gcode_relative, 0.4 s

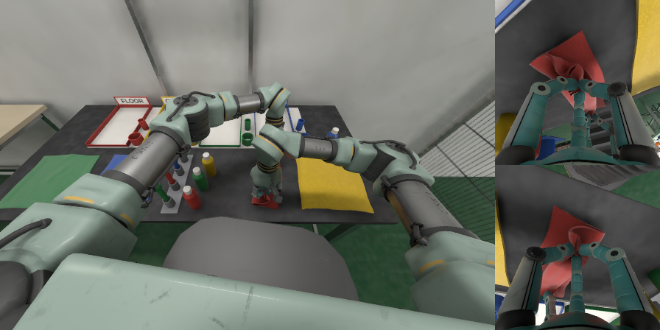R 390 -6 866, 0 0 -100, 12 99 0, 7, tips 0 -14 144, 9 5 143, -9 4 142. L 535 -24 870, -25 -6 -97, 15 -99 2, 5, tips 0 11 143, 9 -3 142, -11 -3 143. Base. Head 8 52. Camera 101 10 1383, 61 9 -79, 14 -99 0

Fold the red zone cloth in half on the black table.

T1 G91 G1 X-0.1 Y13.2 Z12.4 A0.0 B0.0 C0.0 S6.9
T2 G91 G1 X-1.5 Y15.5 Z18.0 A0.0 B0.0 C0.0 S10.2
